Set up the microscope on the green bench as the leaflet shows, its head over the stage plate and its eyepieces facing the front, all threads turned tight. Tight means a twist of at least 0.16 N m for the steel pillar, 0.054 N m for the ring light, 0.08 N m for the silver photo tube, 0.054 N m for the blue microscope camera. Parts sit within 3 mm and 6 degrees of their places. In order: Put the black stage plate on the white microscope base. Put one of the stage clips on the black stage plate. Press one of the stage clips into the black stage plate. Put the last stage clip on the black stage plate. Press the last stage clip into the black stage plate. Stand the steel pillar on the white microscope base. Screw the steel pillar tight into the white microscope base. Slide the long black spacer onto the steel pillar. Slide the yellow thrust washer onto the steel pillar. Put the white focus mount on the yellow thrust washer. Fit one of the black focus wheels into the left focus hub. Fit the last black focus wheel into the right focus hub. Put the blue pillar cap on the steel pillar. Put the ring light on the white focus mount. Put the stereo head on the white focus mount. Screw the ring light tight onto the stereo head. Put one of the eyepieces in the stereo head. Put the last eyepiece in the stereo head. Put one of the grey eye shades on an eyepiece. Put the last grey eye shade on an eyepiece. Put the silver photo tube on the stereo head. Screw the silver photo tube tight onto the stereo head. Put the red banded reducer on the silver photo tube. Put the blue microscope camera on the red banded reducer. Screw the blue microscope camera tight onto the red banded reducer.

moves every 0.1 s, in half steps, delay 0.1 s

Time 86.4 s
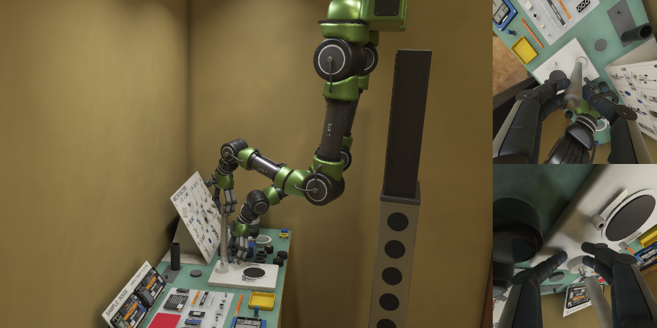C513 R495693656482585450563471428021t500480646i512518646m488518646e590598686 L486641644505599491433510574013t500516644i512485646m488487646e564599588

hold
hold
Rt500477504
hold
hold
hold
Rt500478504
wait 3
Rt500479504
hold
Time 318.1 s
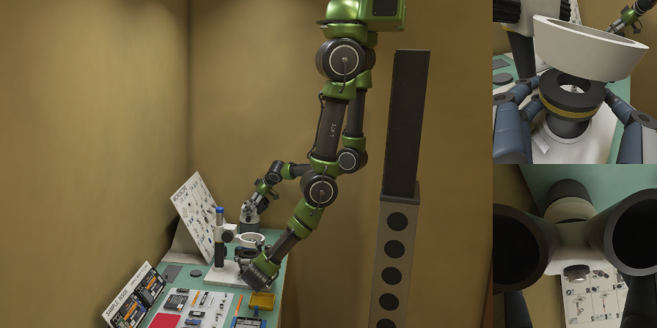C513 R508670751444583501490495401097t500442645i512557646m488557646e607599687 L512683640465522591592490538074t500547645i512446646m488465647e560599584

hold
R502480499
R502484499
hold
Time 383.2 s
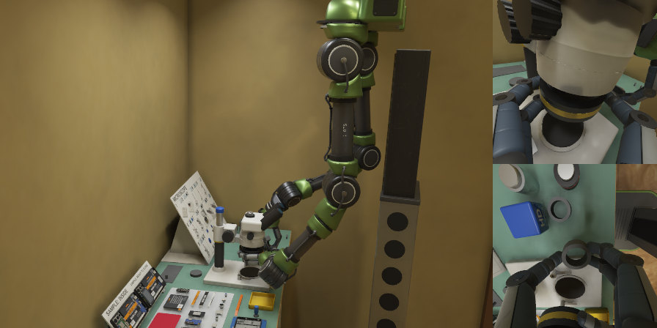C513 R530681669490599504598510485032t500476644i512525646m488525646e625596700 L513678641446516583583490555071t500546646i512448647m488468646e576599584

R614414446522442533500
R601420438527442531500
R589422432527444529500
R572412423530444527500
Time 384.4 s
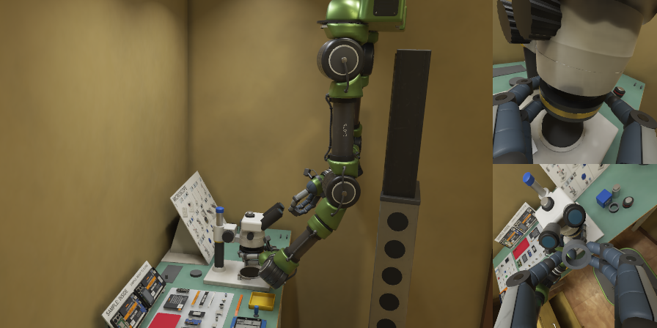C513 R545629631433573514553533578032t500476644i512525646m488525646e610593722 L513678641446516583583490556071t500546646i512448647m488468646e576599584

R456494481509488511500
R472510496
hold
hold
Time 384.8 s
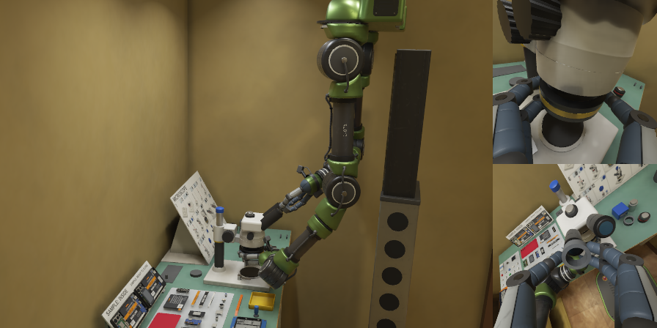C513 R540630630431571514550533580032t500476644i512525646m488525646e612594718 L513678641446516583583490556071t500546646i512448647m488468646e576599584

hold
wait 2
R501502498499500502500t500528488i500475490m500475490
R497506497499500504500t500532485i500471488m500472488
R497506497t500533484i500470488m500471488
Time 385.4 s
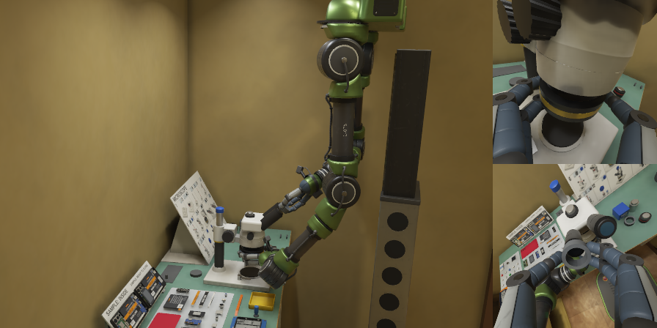C513 R539630629430570514549534580031t500476644i512525646m488524646e612594718 L513678641446516583583490556071t500546646i512448647m488468646e576599584

R494506498
R492508500
R489512501
hold
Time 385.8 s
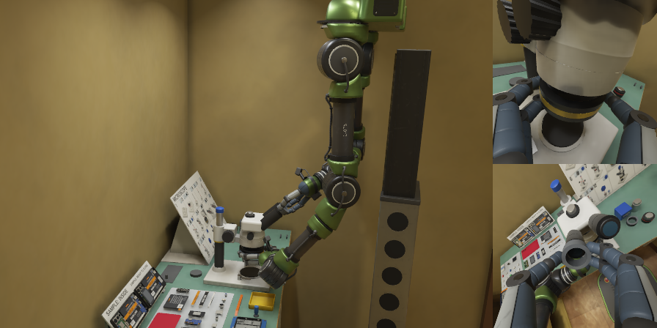C513 R538632629430570513549534580031t500476644i512525646m488524646e613594718 L513678641446516583583490556071t500546646i512448647m488468646e576599584

hold
R500500500
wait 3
R496504501
R491510502
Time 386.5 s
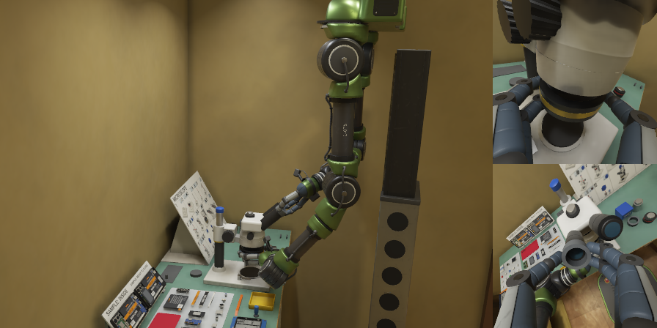C513 R537632630430570513549534580031t500476644i512525646m488524646e613594717 L513678641446516583583490556071t500546646i512448647m488468646e576599584

R487514500
R487516502
R484518504
R484520506t500534482i500472489m500472489 Li500522499
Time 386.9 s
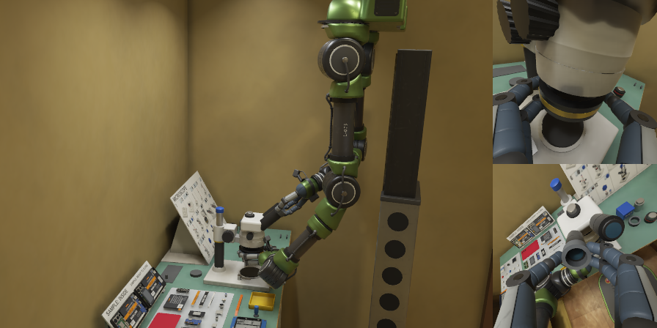C513 R536633629429570513549535580031t500476644i512525646m488524646e614595716 L513678641446516583583490555071t500546645i512447647m488467646e576599584

hold
hold
hold
R494510507t500527489i500478493m500479493
R500506506t500510497i500492498m500492498
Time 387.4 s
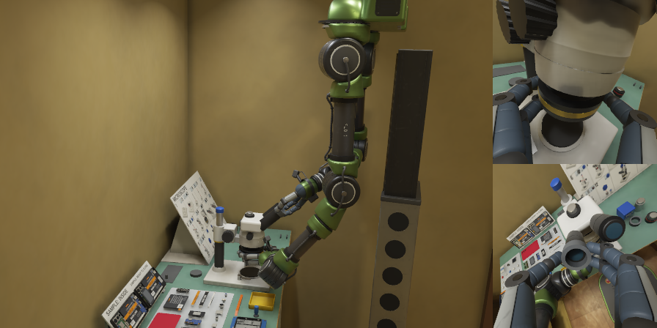C513 R536633629430570513549534580031t500476643i512524645m488524645e614595716 L513678641447516583583490555071t500545645i512446647m488467646e576599584

R503502505t500499500i500501500m500501500 Lt500488499i500524499
R505500504t500498500i500502500m500502500 Li500525499
R504498501t500498500i500503500m500503500
R506496500t500497500i500504500m500504500
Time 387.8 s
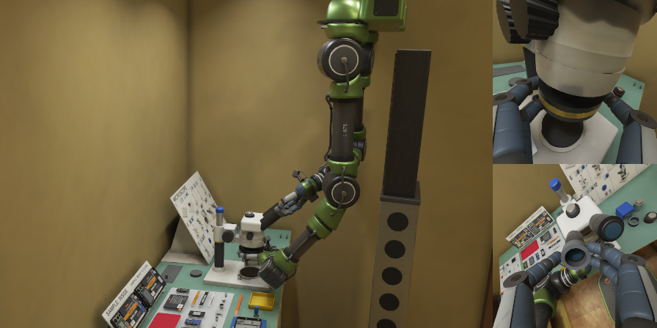C513 R536633630430570513549534580036t500473644i512526646m488526646e613595717 L513678641447516583583490555071t500545645i512447647m488468645e576599584

R520484497t500494501i500506501m500507501
R534470499498502499500t500493502
R542456512490518499500t500495502i500504501
R539452532478538496500
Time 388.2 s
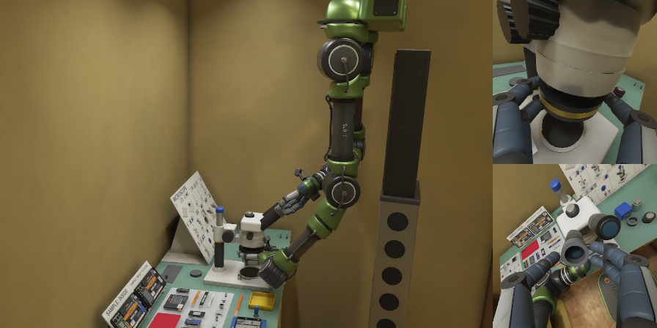C513 R540629630430570514551535578049t500466645i512532646m488532646e612594719 L513678641446516583583490555071t500546645i512447647m488468645e576599584

R526462553469558493500
R511478570463570491500
R496496578461576491500
R486512583459578490500
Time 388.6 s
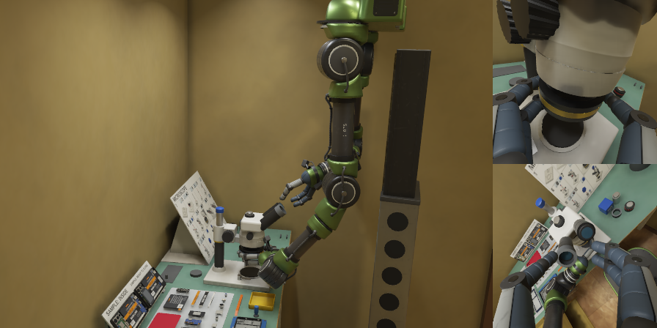C513 R543625640441577523576545547050t500465646i512533647m488533647e611594719 L513678641446516583583490555071t500546645i512447647m488468645e576599584

R480528584459580490500
R474542582462580489500
R471558579464580487500
R467570576464580487500
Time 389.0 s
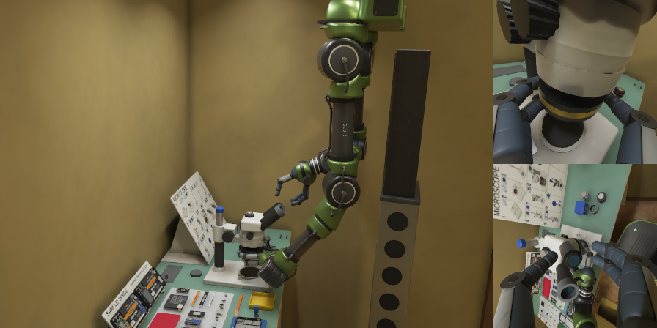C513 R540631655458587527590544497050t500465646i512533647m488533647e617594716 L513678641446516583583490555071t500546645i512447647m488468645e576599584

R466584573464580487500
R464592573464580487500
R462598572464578487500
R462602572466580488500
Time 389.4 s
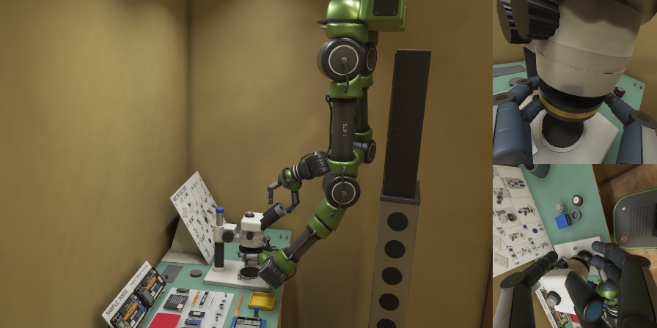C513 R535644665475594524582533453050t500465646i512533647m488533647e621596707 L513678641446516583583490555071t500546645i512447647m488468645e576599584

R463608570468580489500
R463612569468582489500
R464618567470582489500
R465622563472582490500
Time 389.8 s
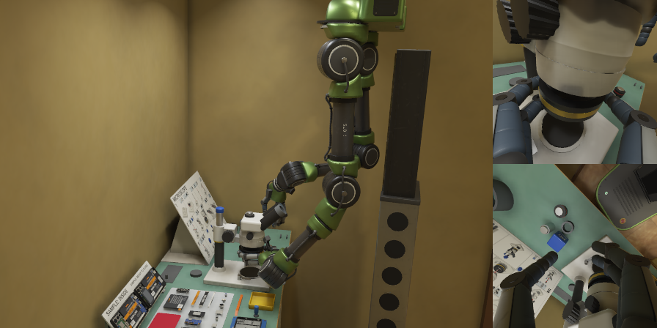C513 R528663677491599512552515416050t500465646i512533647m488533647e616598696 L513678641446516583583490555071t500546645i512447647m488468645e576599584

R469626556478576491500
R474624547483568493500
R483604530491548495500
R491578516496526499500
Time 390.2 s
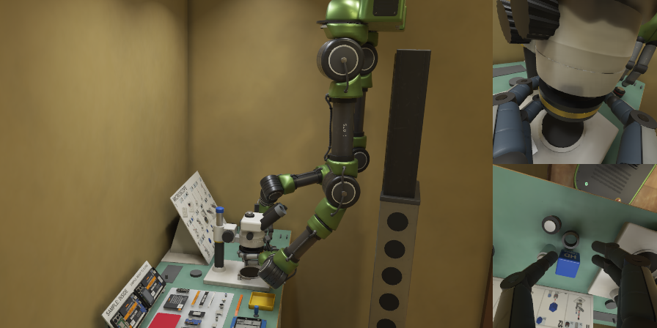C513 R523687687500600500508500400051t500465646i512533647m488533647e602599689 L513678641446516583583490555071t500546645i512447647m488468645e576599584

R498544506
R504520501
hold
R502500499500500500500
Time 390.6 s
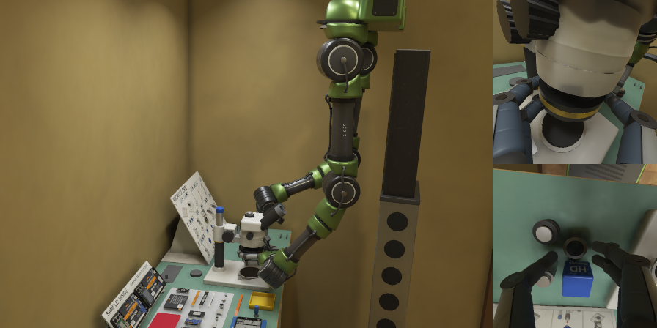C513 R522692688499600500504500400051t500465646i512533647m488533647e599599688 L513678641446516583583490555071t500546645i512447647m488468645e576599584

hold
hold
R500512500
R500526500
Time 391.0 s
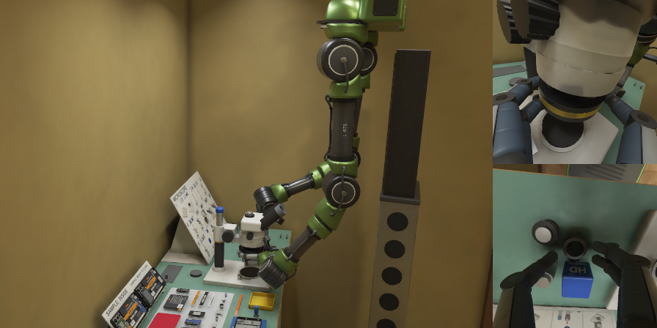C513 R522693687500600500503500400051t500465646i512533647m488533647e599599688 L513678641446516583583490555071t500546645i512447647m488468645e576599584

R501536498
R502536499
R504524499
R502512501
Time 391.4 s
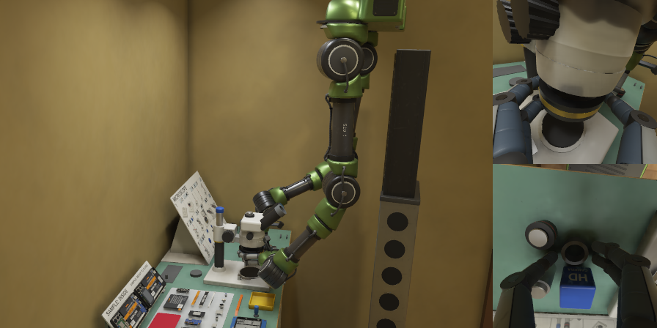C513 R522698687500600500503500400051t500465646i512533647m488533647e595599687 L513678641446516583583490555071t500546645i512447647m488468645e576599584

hold
hold
hold
Rt500506500i500495500m500495500
hold
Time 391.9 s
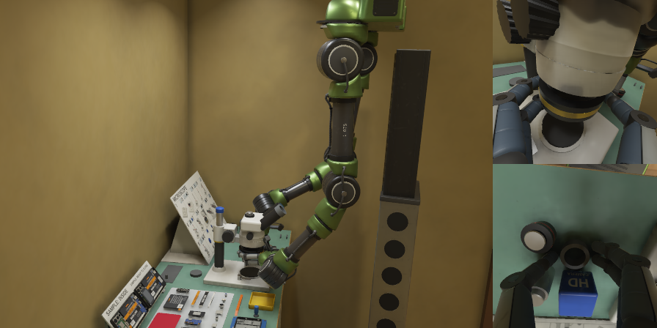C513 R522699687500600500503500400046t500468646i512531647m488531647e595599687 L513678641446516583583490555071t500546645i512447647m488468645e576599584

Rt500506500i500495500m500495500
Rt500506500i500495500m500495500
Rt500506500i500495500m500495500
Rt500506500i500495500m500495500
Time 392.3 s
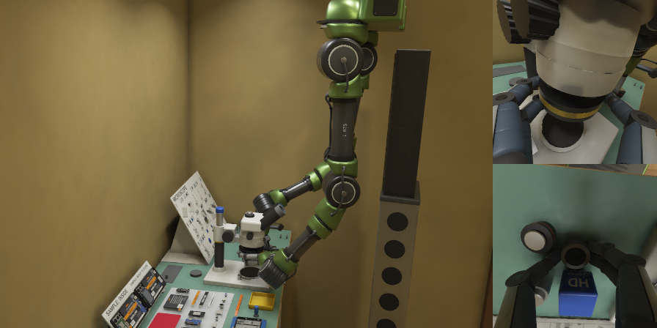C513 R522699687500600500503500400036t500473646i512527647m488526647e595599687 L513678641446516583583490555071t500546645i512447647m488468645e576599584

Rt500501499i500500499m500499500
Rt500511496i500492498m500493498
Rt500521491i500484495m500485495
Rt500528488i500478493m500479493
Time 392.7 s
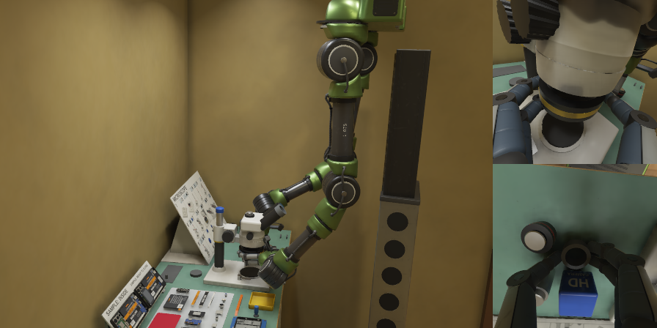C513 R522699687500600500503500400032t500476644i512526647m488525646e595599687 L513678641446516583583490555071t500546645i512447647m488468645e576599584

Rt500526489i500478493m500479493
hold
R502488499t500524490
R502468499
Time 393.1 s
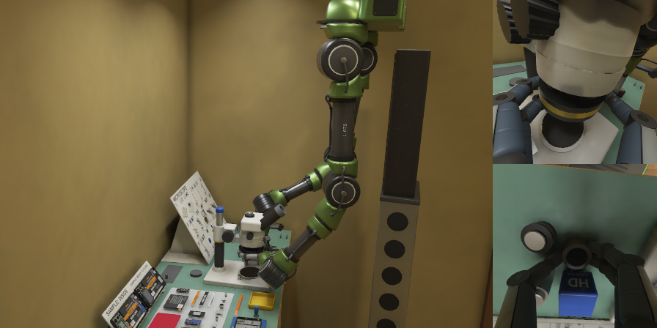C513 R522699687500600500504500400032t500477644i512526646m488525646e595599687 L513678641446516583583490555071t500546645i512447647m488468645e576599584

R505444497498504501500
R510422493494512505500
R525408484488526511500
R540398470480546519500
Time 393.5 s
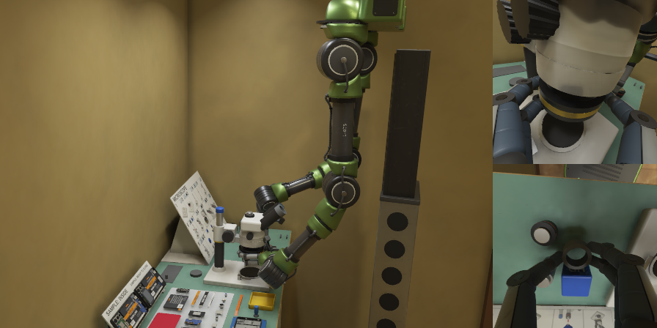C513 R524686686496600496495496400032t500477644i512526646m488525646e603599689 L513678641446516583583490555071t500546645i512447647m488468645e576599584

R553394459473560528500
R561394453468570530500
R564396452468574530500
R562400451468574530500
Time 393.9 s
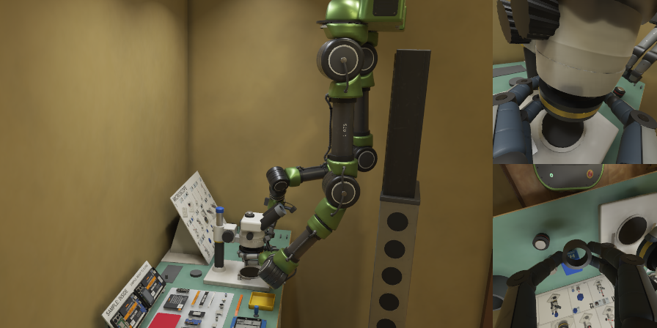C513 R533668678474595485459475412032t500477644i512526646m488525646e620598694 L513678641446516583583490555071t500546645i512447647m488468645e576599584

R560402451468574530500
R561404449466574530500
R559406448467576528500
R555408445467576528500
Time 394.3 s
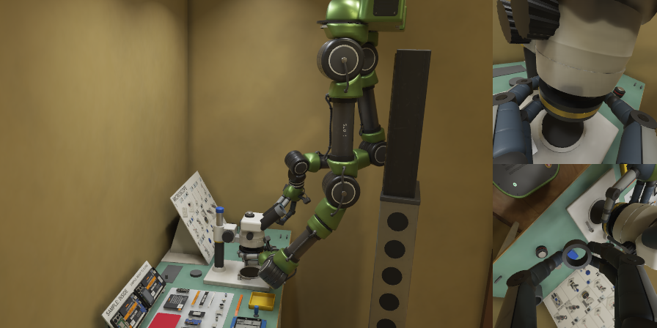C513 R542652669451586485433452443032t500477644i512526646m488525646e634593703 L513678641446516583583490555071t500546645i512447647m488468645e576599584

R550410442467576528500
R545412438465574527500
R535416431466574525500t500524491i500477492m500478492
R520422423466574525500
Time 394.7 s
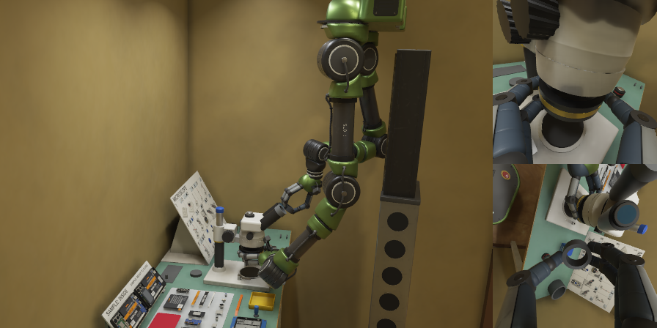C513 R548638660435576494426435479032t500477644i512526646m488525646e635589718 L513678641446516583583490555071t500546645i512447647m488468645e576599584

R504434416466574523500 Li500523499m500501501
R486446413469570522500
R474468426474556517500
R466496453483536510500
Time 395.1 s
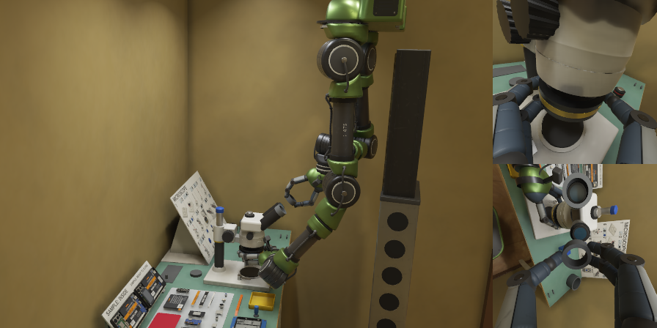C513 R545628646426566511437426523032t500476644i512526646m488525646e620594717 L513678641446516583583490556071t500546645i512447647m488467646e576599584

R469512478
R480514496498506501500
hold
hold
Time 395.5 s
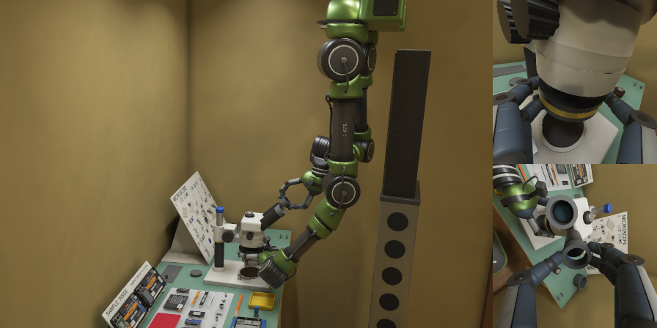C513 R542630644426566513439426528032t500476644i512526646m488525646e619595713 L513678641446516583583490555071t500546645i512447647m488467647e576599584

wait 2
R502498499
hold
R502502501t500531486i500471489m500472489
R499506502498500499500t500533484i500470487m500471487
R499510504m500470487
